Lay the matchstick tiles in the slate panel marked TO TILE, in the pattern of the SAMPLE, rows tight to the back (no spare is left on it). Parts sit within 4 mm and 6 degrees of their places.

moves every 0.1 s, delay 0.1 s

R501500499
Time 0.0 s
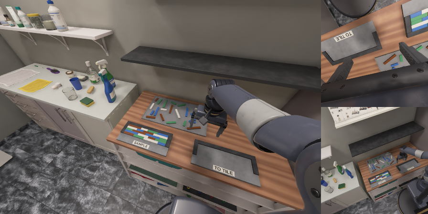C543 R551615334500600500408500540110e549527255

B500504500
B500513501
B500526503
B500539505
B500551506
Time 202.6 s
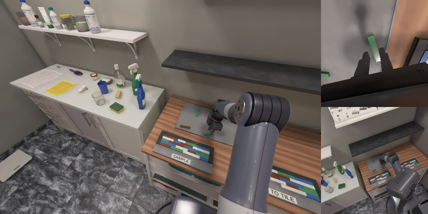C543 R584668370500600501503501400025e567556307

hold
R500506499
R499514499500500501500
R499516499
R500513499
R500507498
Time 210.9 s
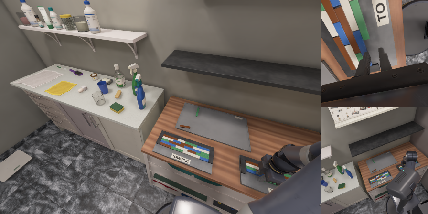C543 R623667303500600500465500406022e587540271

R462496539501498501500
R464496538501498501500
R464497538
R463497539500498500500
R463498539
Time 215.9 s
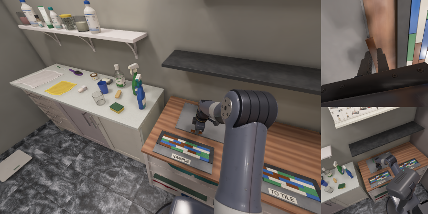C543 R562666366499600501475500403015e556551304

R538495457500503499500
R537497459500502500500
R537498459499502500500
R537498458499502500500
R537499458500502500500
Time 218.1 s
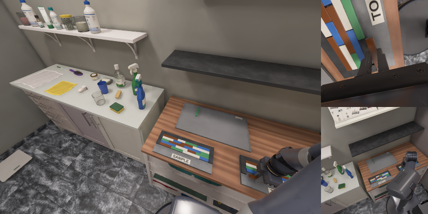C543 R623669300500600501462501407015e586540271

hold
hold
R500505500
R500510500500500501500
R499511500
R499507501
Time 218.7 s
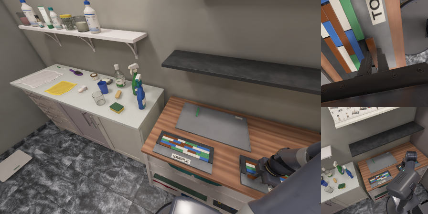C543 R623672300499600501462500407015e588541272

R500503503
R502500504
hold
R500500501
hold
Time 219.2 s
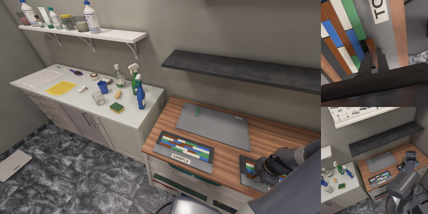C543 R623673302499600501462500407015e589542274

hold
R500500500500500500510
R500500500500500500504
R500499499
R500495500
R498490497
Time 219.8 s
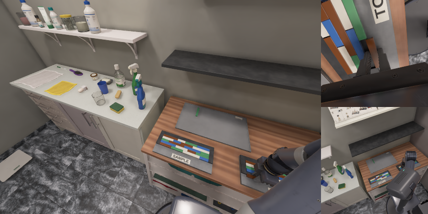C543 R623673302499600500462500407019e589542274

R494492486
R490498475
R492504481
R498508495
R502507506
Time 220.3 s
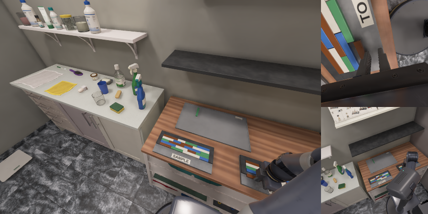C543 R620671295499600501462500407019e587540270

R505503511
R504500509
R502498504
R498494495
R495490490
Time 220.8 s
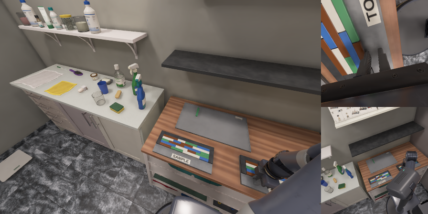C543 R622673298499600500462500407019e589541272

R496492491
hold
hold
hold
R498481496500500500540
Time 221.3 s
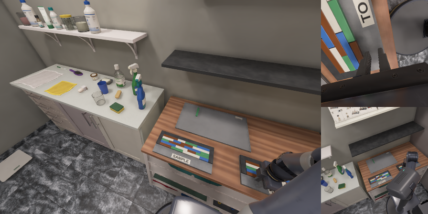C543 R621670295499600501462500407019e586539269

R496461493500500500540
R495451490500500500540
R495450488500500500540
R496453487500500500540
R496459488499500500540
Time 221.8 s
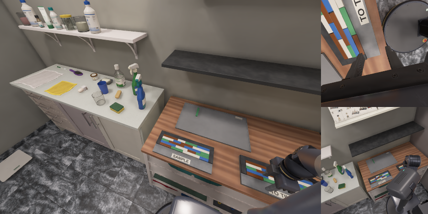C543 R619649291500600501462501407055e572531258

R497476493499500500540
R498492498500500500540
R500500500500500500532
hold
hold
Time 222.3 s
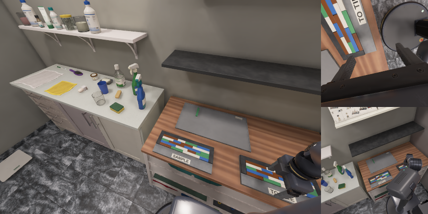C543 R618640288500600500462500407100e563528252

hold
hold
hold
hold
hold
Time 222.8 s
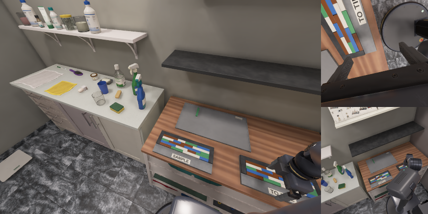C543 R618640288500600500462500407110e564528252

hold
hold
hold
hold
hold
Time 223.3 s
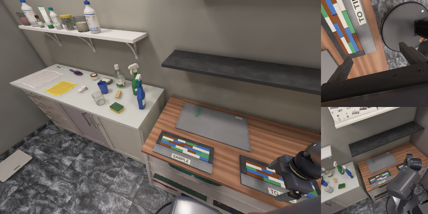C543 R618640288500600500462500407110e564528252

done
